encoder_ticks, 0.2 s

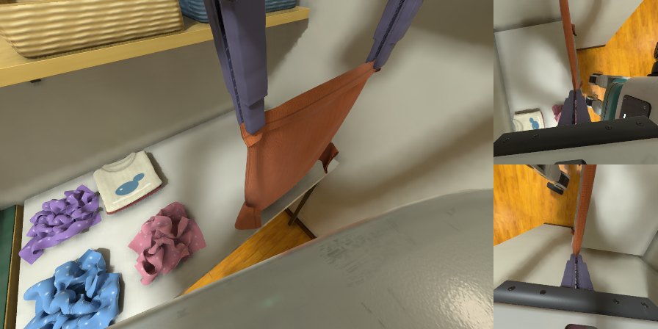R joints 150 57 -116 100 -67 115 -70, 380 -370 1191, 6 -20 -98, 95 30 0, 3. L joints 138 6 -88 91 -45 86 16, 293 -86 1191, 5 -17 -98, -95 -30 0, 4. Torso joints 349. Base. Head -20 52. Camera 141 -26 1311, 58 -21 -79, -34 -94 0
3760,2701,729,3189,1289,3358,1251,3,3615,2117,1052,3085,1536,3022,2228,4,349,0,0,2048,1821,2641

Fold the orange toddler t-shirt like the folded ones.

3826,2673,667,3162,1322,3356,1225,2,3633,2108,1067,3052,1555,3052,2224,2,349,0,0,2048,1821,2640
